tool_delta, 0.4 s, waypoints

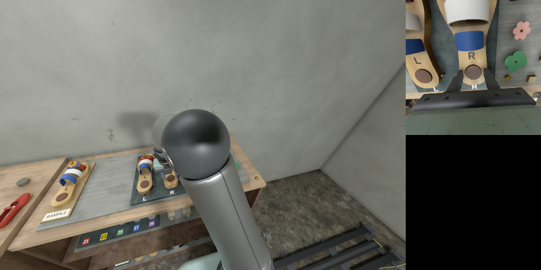R -159 565 406, 0 100 0, 97 0 26, 48. Base. Camera 624, 0 60 80, 100 0 0

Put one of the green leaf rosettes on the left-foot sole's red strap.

R500504492500500501505 B500500500
